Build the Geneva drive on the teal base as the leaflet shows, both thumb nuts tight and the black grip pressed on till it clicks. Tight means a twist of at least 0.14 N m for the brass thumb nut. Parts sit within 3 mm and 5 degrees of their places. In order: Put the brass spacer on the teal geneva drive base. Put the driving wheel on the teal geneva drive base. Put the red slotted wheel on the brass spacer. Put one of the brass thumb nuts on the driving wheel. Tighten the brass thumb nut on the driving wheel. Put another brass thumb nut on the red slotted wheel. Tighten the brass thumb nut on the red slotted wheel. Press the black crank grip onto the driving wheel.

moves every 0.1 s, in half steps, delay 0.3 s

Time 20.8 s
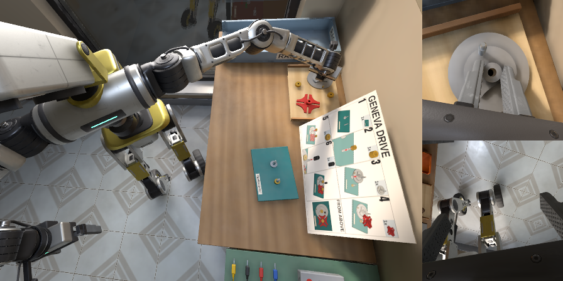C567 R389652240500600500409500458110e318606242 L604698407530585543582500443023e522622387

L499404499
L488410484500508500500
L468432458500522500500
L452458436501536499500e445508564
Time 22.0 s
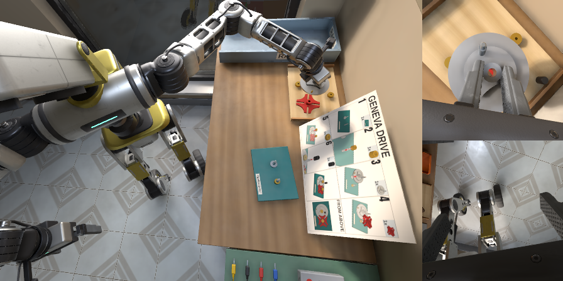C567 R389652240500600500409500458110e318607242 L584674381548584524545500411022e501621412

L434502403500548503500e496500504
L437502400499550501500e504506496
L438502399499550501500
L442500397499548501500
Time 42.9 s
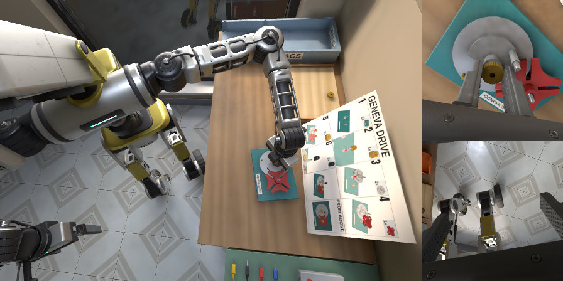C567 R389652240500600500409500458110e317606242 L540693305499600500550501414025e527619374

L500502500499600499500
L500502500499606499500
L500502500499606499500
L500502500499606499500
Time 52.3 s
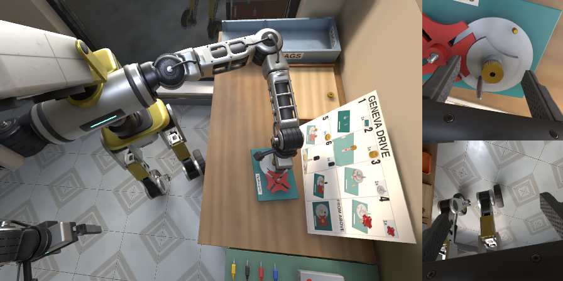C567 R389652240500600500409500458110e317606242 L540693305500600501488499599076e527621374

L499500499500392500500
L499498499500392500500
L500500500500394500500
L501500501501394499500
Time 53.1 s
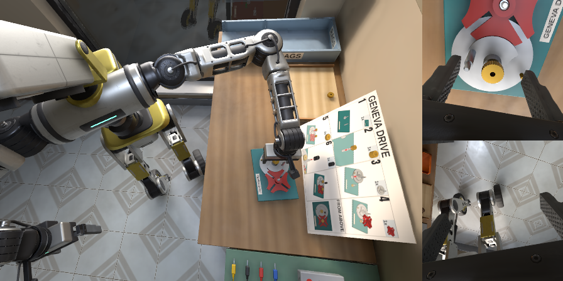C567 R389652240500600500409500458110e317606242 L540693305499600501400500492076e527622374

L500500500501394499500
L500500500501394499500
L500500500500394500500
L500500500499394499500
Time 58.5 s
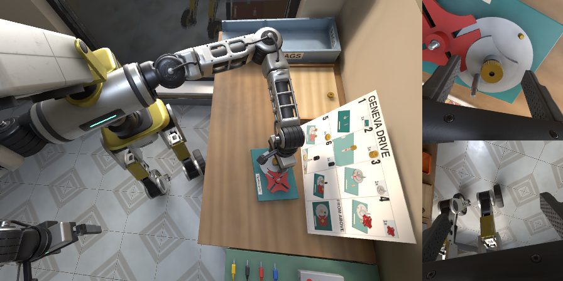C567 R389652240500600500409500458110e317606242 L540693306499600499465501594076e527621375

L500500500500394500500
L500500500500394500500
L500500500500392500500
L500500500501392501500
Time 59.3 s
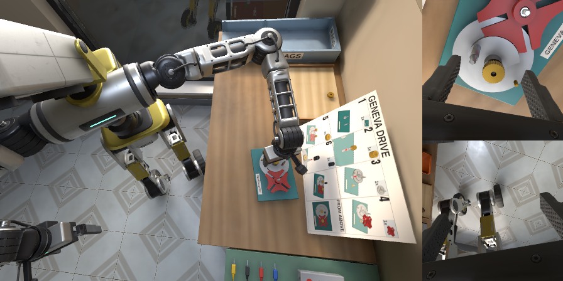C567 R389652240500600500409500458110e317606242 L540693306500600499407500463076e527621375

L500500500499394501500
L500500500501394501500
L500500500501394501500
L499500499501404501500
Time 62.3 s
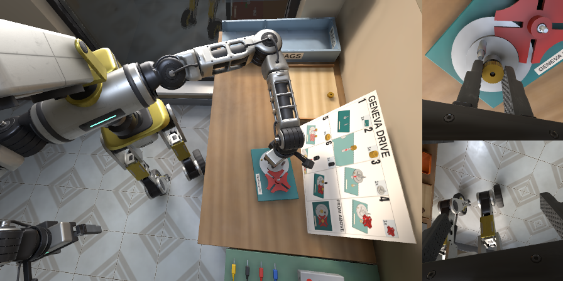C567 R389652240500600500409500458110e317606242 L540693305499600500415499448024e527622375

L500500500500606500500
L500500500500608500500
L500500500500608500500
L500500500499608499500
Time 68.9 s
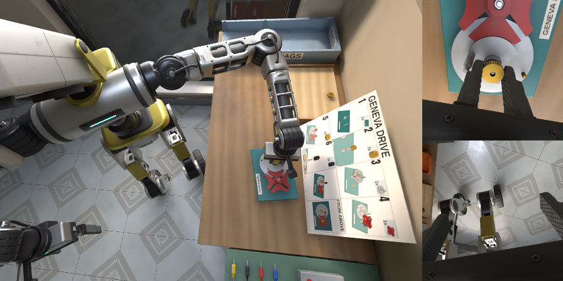C567 R389652240500600500409500458110e317606242 L540693306500600500402500519024e527622375

L500500500500614500500
L500500500499614499500
L500500500499614499500
L500500500499612499500
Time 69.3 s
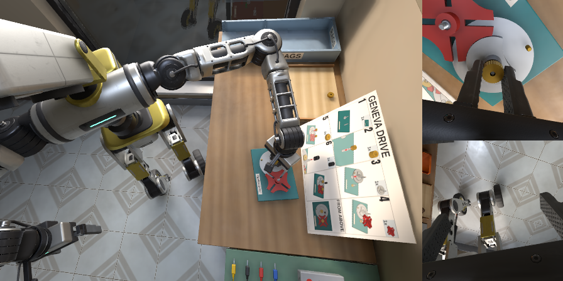C567 R389652240500600500409500458110e317606242 L540693305499600499449500586024e527622375

L500500500499602499500
L499500501500586500500
L499500501500554500500
hold
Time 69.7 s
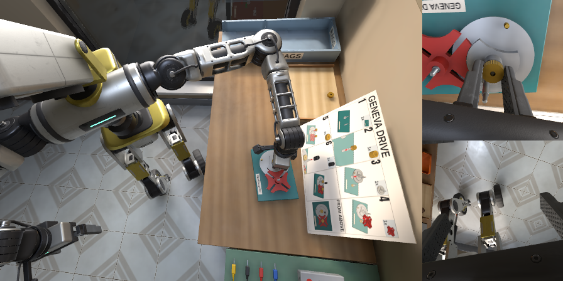C567 R389652240500600500409500458110e317606242 L540693305499600499530501595024e527622375

hold
hold
L500500500500502500515
hold
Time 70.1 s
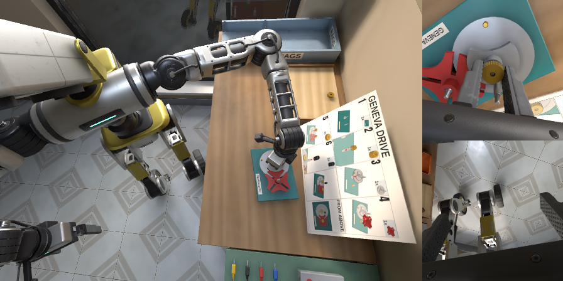C567 R389652240500600500409500458110e317606242 L540693305499600499565501576025e527622375

L500500500
hold
L500484500
L501458501
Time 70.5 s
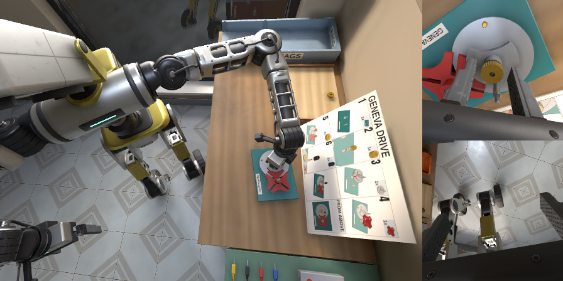C567 R389652240500600500409500458110e317606242 L540693305499600499566501575040e527622375

L510444521499490496500
L522448554497476491500
L530464583495466489500e468422567
L537484598495460486500e455420574
L542496601493458484500e451428564
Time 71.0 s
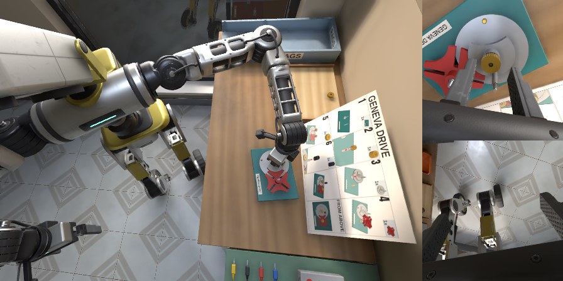C567 R389652240500600500409500458110e317606242 L541686307501600498564501577040e526619378

L548500601496458484500
L558498597496456484500
L568498593497456483500
L576500588500456483500
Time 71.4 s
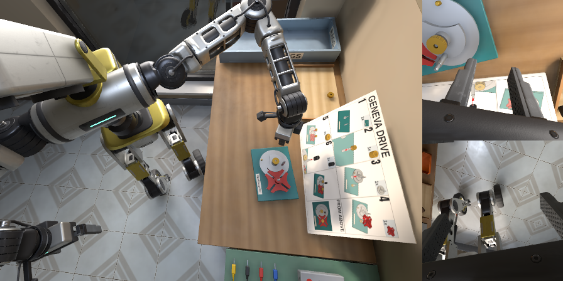C567 R389652240500600500409500458110e317606242 L548681327512599496540499592040e517602392

L582500582503456483500
L586498578503456483500
L589498572505456482500e510512493
L592498569505458482500e519524488
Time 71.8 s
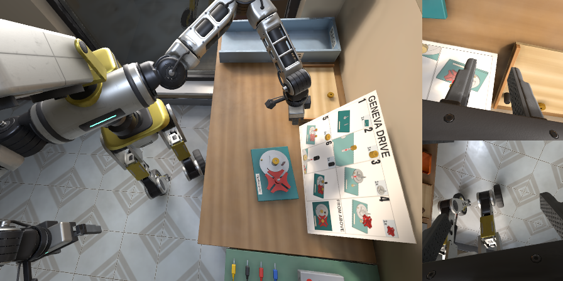C567 R389652240500600500409500458110e317606242 L563681347525597500508498600040e511594398

L594498565506458483500e524532482
L595498564506458483500
L595498564506458483500
L591504562506460483500
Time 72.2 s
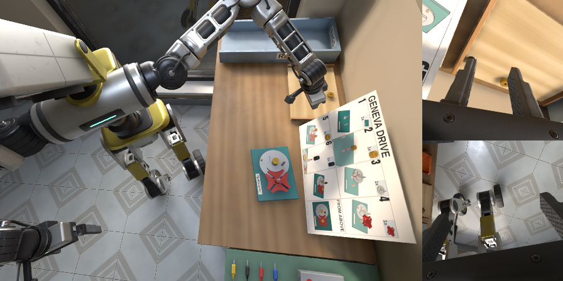C567 R389652240500600500409500458110e317606242 L582681363535593512475497597040e513596396

L587518558506462483500
L567534544504470487500
L535546525503484494500
L514538509501494496500
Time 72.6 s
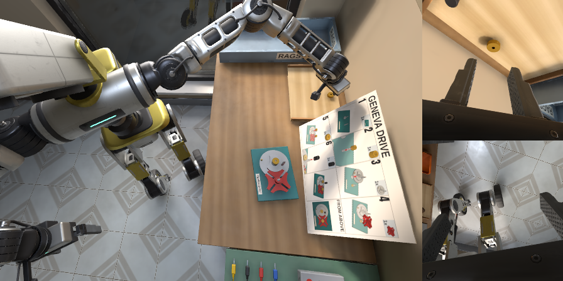C567 R389652240500600500409500458110e317606242 L602681377539588528446498584040e520605389

L503520500
hold
hold
hold
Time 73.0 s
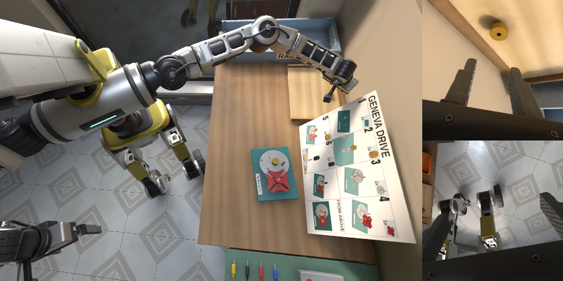C567 R389652240500600500409500458110e317606242 L612688384540585535434500575040e525616382

L499520499
L497542500499500501500
L497552500
L497548500
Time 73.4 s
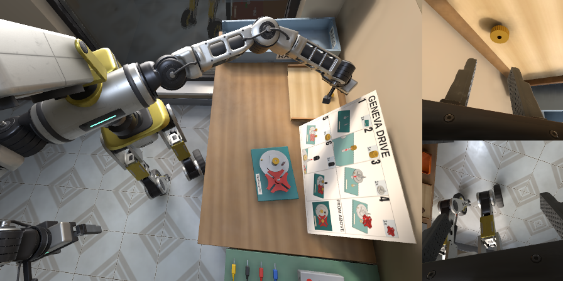C567 R389652240500600500409500458110e317606242 L612689384540584535434500575040e525616381

L497540500
L500530500
L500516500
hold
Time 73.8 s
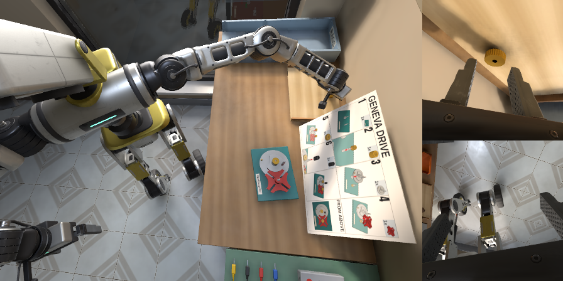C567 R389652240500600500409500458110e317606242 L611700383540585535434500575040e526621379

hold
hold
L500500500500500500460
hold
hold
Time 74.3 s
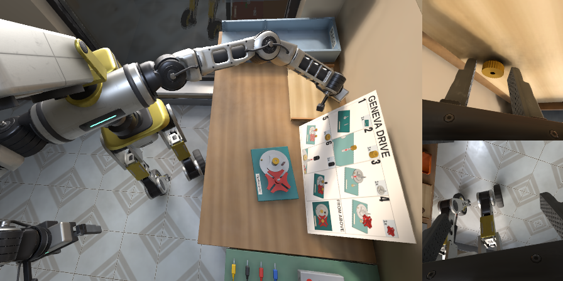C567 R389652240500600500409500458110e317606242 L611703384540585535434500575040e526624377

hold
L500494500
L501474499
L501446499
L500420500
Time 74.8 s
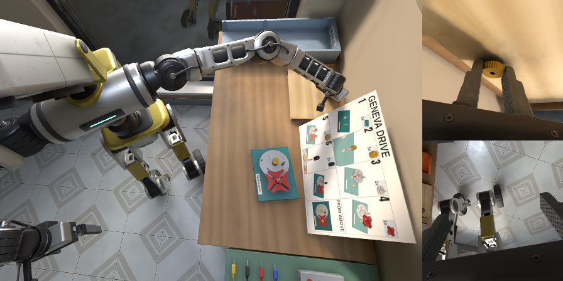C567 R389652240500600500409500458110e317606242 L611703384540585535434500575025e526624377

L492406500501496501500
L462420495501476501500
L429446488500456500500
L406474483500442500500
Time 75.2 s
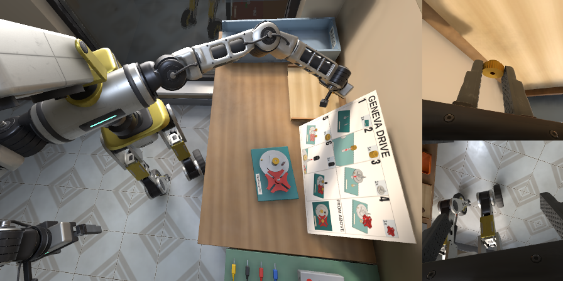C567 R389652240500600500409500458110e317606242 L611692383540585535434500575025e525617381

L393492481500434500500
L389500477500430500500e494496511
L389502468500428503500e500506503
L396504456500426503500
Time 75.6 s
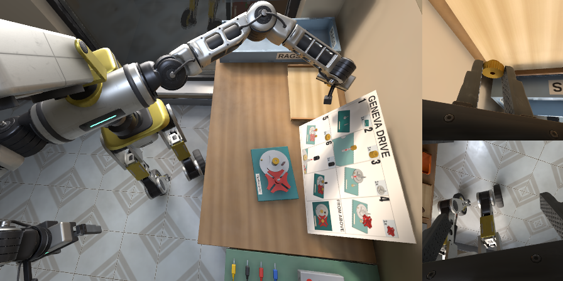C567 R389652240500600500409500458110e318606242 L598680381529585545416500554025e522608387

L403504443501424501500
L415502429500422500500
L425502420499422501500
L435504407500424503500
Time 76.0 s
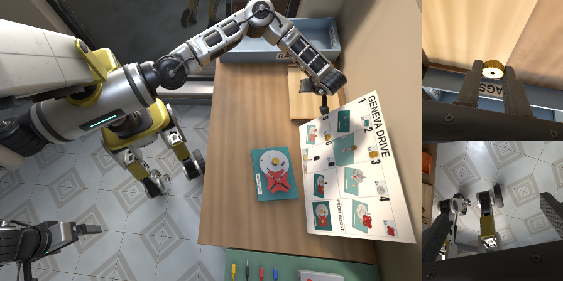C567 R389652240500600500409500458110e317606242 L575679375503585553400500504025e521607388

L446502399500426503500
L456502392501428501500
L464502391500430500500
L468502389500432500500
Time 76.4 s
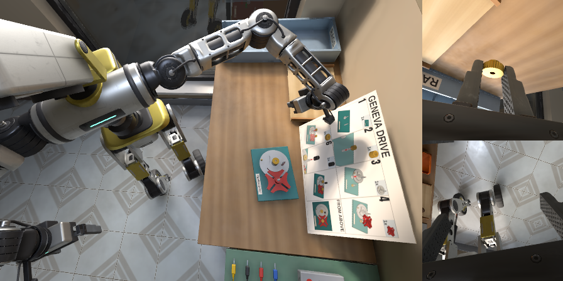C567 R389652240500600500409500458110e317606242 L558679358474585546413500450025e524614382

L471500389500432500500
L474500389500432500500
L475500388500432500500
L475500388500432500500
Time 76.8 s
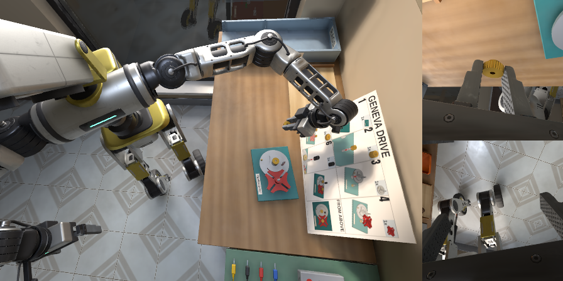C567 R389652240500600500409500458110e317606242 L550680334454585527450500413025e527623373

L476500389500432500500
L478504391500432500500e502504484
L480512399500438500500
L487524426499456499500
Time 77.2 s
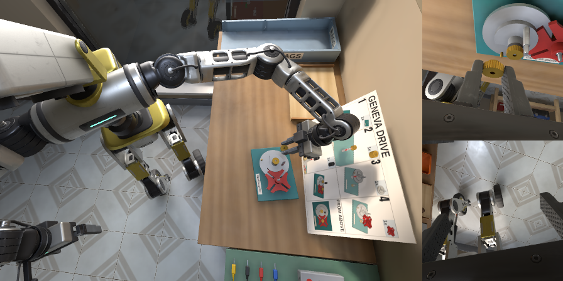C567 R389652240500600500409500458110e317606242 L544680310447585501498500400025e528628365

L494532459499474499500
L497524486
hold
L500500500500500500500
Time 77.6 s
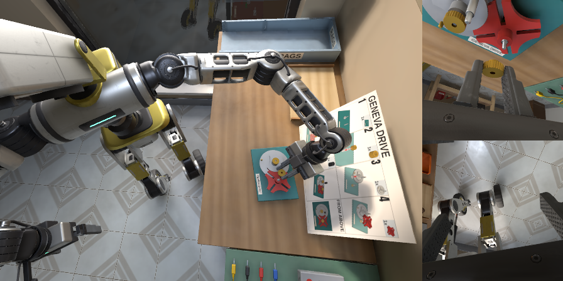C567 R389652240500600500409500458110e317606242 L540682289451585479540501408025e529630362

hold
L501502501
L501512501
L503524500499500499500
L501528499
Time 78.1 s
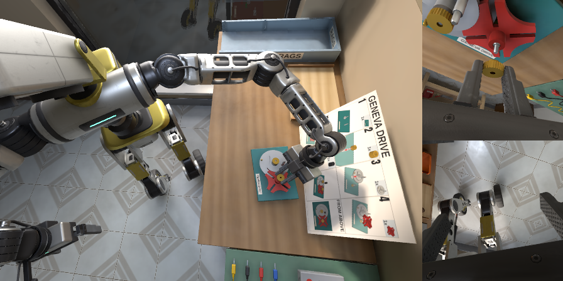C567 R389652240500600500409500458110e317606242 L540685288452585476545500410025e529631362

L500524500
L500514500
hold
hold
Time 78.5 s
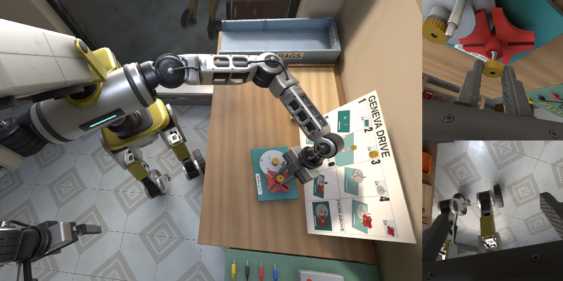C567 R389652240500600500409500458110e317606242 L540689287453585476544499410025e528632361

L500500500500500500510
hold
hold
hold
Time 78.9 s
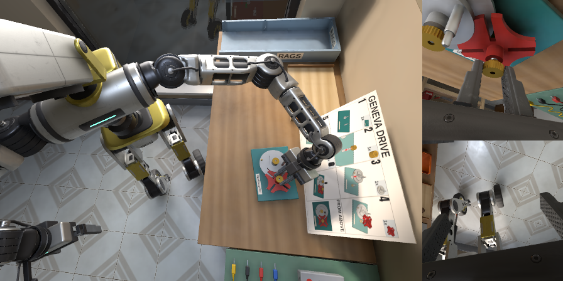C567 R389652240500600500409500458110e317606242 L540691288453585476544499410025e528632361

L501500501501500499500
L501502501506500489500
L500502500512500478500
L500502500516500468500
L503504500520500461500
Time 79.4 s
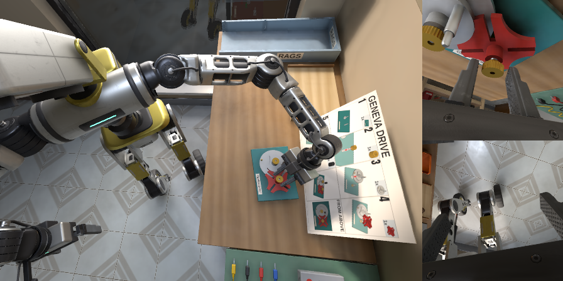C567 R389652240500600500409500458110e317606242 L540691288453585476544499410035e528632361

L503506503523500458500
L504502501522500459500
L503500500518500466500
L501500501513494476500
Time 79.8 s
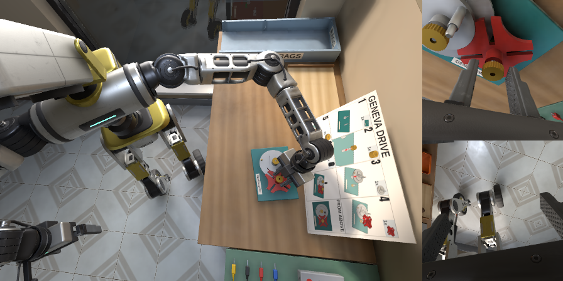C567 R389652240500600500409500458110e317606242 L540692288473595487544500410035e529630362

L501500501507464487500
L500500500501434496500
L499502499500420500500
L500500500500422500500
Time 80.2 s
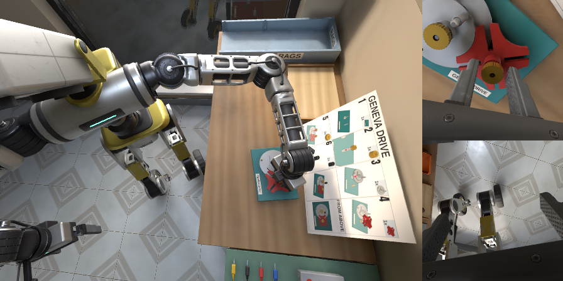C567 R389652240500600500409500458110e317606242 L541692288498600500546501411035e529630359

L500500500500450500500
hold
hold
hold
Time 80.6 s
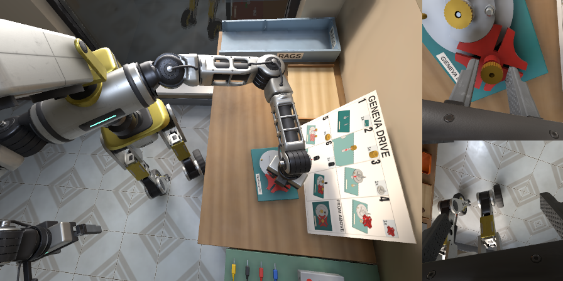C567 R389652240500600500409500458110e317606242 L541692288500600500585500447035e529631359

L500500500500500500465
L497500500
hold
L499500499499506501500
